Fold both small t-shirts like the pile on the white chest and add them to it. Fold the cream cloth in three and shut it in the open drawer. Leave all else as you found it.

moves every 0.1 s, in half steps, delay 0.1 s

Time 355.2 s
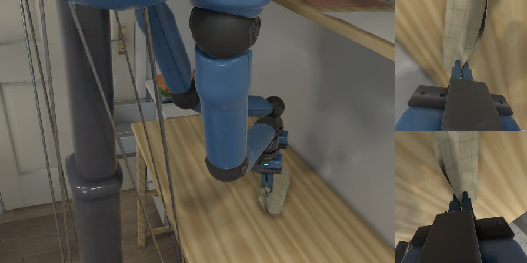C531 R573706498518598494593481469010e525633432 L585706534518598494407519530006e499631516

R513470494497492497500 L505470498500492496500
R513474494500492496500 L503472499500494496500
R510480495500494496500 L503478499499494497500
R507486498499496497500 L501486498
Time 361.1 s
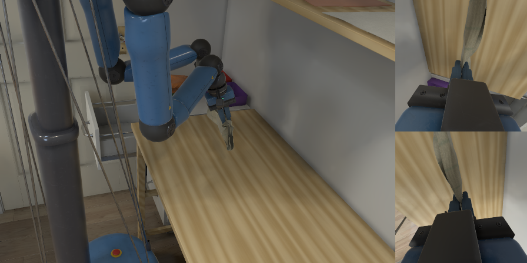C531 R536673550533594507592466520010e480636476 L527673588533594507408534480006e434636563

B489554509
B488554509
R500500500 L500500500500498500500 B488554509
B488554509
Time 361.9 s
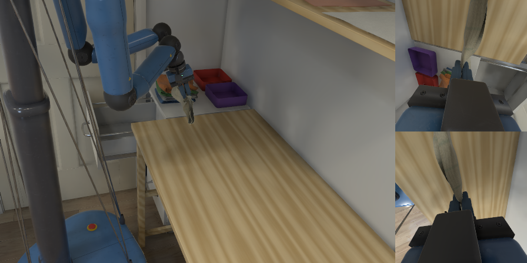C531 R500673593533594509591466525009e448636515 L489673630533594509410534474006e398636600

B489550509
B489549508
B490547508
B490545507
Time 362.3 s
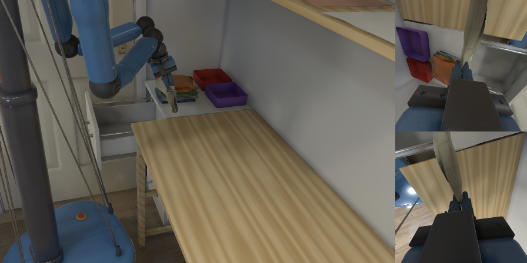C531 R483673613533594510590466527009e433636534 L471673649533594510410534472006e380636617

B490543507
B491541506
B492538506
B492536506
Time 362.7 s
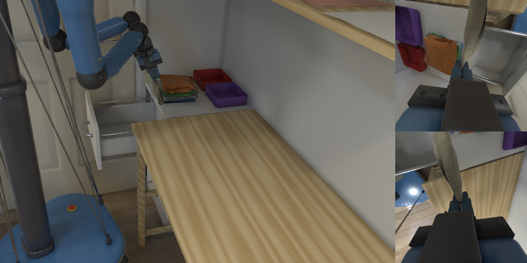C531 R467673629533594511589466529009e419636549 L455673665533594511411534470006e365636631

B493532506
B494530505
B494527504
B495524504
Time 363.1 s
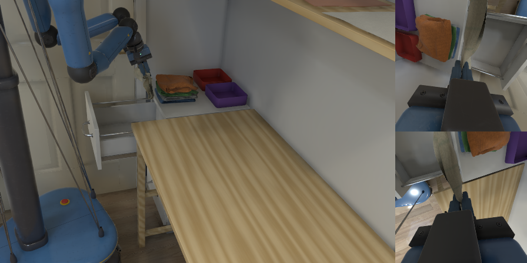C531 R456673640532594511589466531009e409636560 L443673676532594511411534469006e353636641

B496520503
B496516503
B497513502
L501498496 B498509501
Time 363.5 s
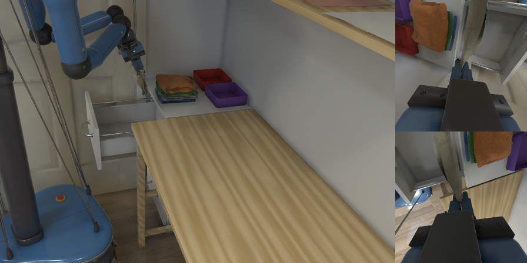C531 R449673647532594511588466532009e402636567 L436673683532594511412534468006e345636647

B499506501
hold
hold
hold
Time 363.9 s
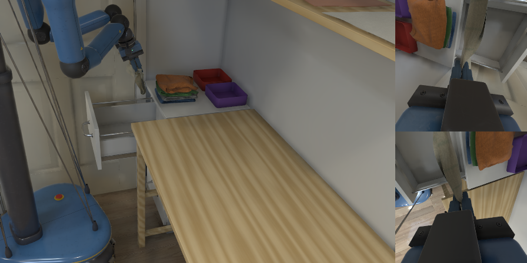C531 R447673649532594512588466532009e400636569 L434673685532594512412534468006e343636650

hold
hold
hold
hold
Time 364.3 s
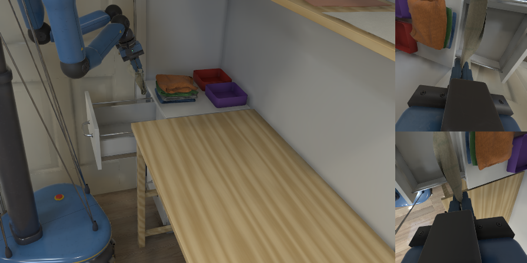C531 R447673649532594512588466532009e400636569 L434673685532594512412534468006e343636649

R500504500 L500504500
R500514500e500514500 L500514500e500514500
R500526500e500530500 L500526500e500530500
R500536500e500540500 L500536500e500540500
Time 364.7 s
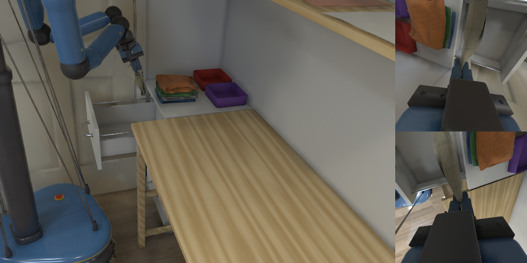C531 R447676649532594512588466532009e400637569 L434676685532594512412534468006e343637649

R500546500e501542498 L500546500e498540499
R500550500e499542497 L500550500e498542499
R500546500e499540497 L500546500e498540499
R500538500e500538500 L500538500e500538500
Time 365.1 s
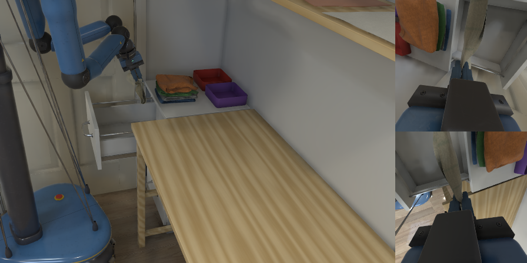C531 R447686649532594512588466532009e400646569 L434686685532594512412534468006e342646649

R501536498e500538500 L498536499e500538500
R500538500e500540500 L500538500e500540500
R498538499e500540500 L500540500e500540500
R498538499e500540500 L500538500e500540500
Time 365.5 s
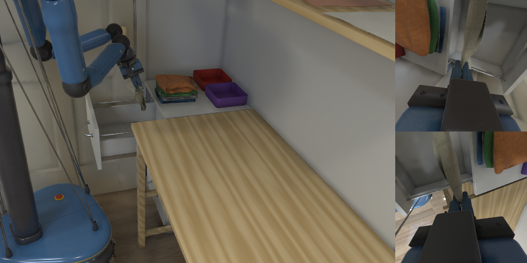C531 R447695649532594512588466532009e400655569 L434695685532594512412534468006e342655649

R500538500e500540500 L500536500e500540500
R500538500e500540500 L500538500e500540500
R500538500e500540500 L501538498e500540500
R500538500e500540500 L499540497e500540500
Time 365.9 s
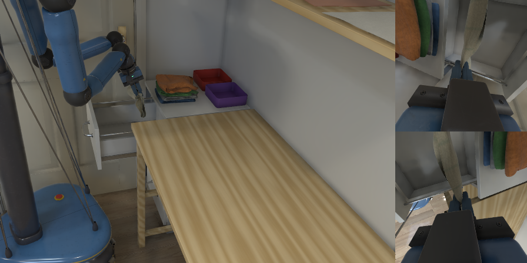C531 R447704649532594512588466532009e400664569 L434704685532594512412534468006e342664649

R500538500e500540500 L500538500e500540500
R500530500e501540503 L499530502e502540501
R500518500e501532503 L500518500e502532501
R500506500
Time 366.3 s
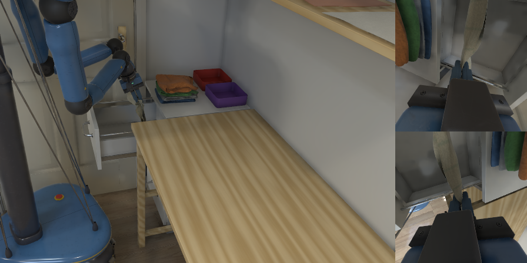C531 R447712649532594512588466532009e400673569 L434711685532594512412534468006e343673649

L500500500
hold
hold
hold
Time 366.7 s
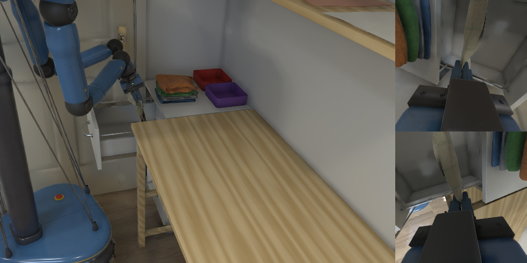C531 R447712649532594512588466532009e400675570 L434712685532594512412534468006e343675649

hold
hold
hold
hold
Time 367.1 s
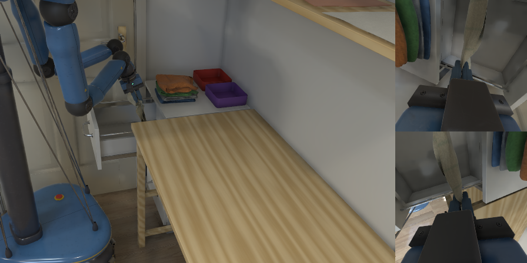C531 R447712649532594512588466532009e400675570 L434712685532594512412534468006e343675649

hold
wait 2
R501502509 L501502509
R503506520501500498500 L503506520501500498500
R506512530501500496500 L506512530501500496500
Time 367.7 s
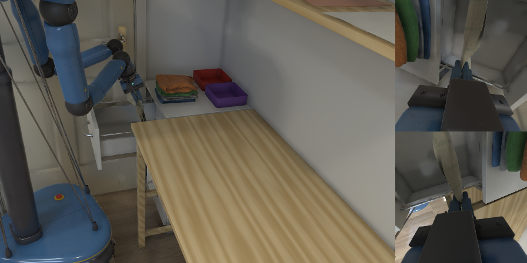C531 R447712650532594512588466532009e400674570 L434712685532594512412534468006e343675650

R508518535501500496500 L508520535501500496500
R511528534502500494500 L511528534502500494500
R515534529502498494500 L515536529502500494500
R516540519502498494500 L516542519502500494500
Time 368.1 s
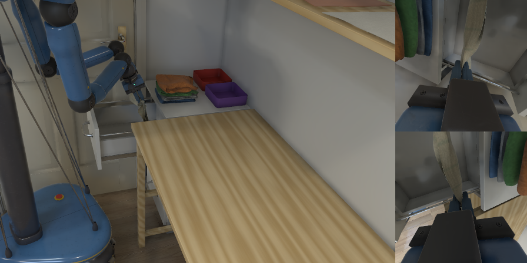C531 R449717657535593512587463531009e402673575 L436716693535593513413537468006e344674651

R517544513 L517544513
R514548509503500497500 L515546510501500496500
R512548509503500497500 L512548509502500494500
R511548506501500496500 L509548505
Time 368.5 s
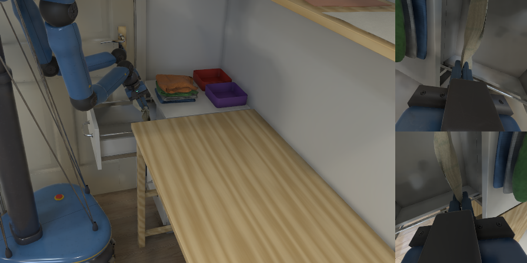C531 R453727660538591514586460532009e403673577 L440726696538592513414540469006e346674652

R509548504501500496500 L507548505
R506548502 L507550503501500496500
R506548502501500498500 L506548502
R504546501501500498500 L504544501
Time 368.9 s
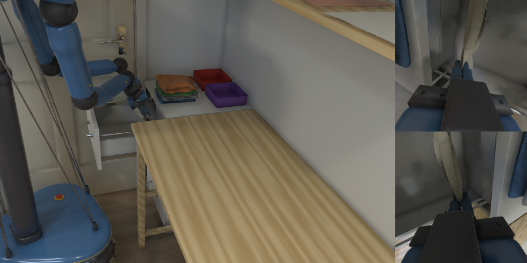C531 R455738662540591515585457531009e403673579 L442738697540590514415543469006e348674653

R502540501 L504540501
R502530501501500498500 L503532499
R502520501 L501520498501500498500
R500510500 L500510500
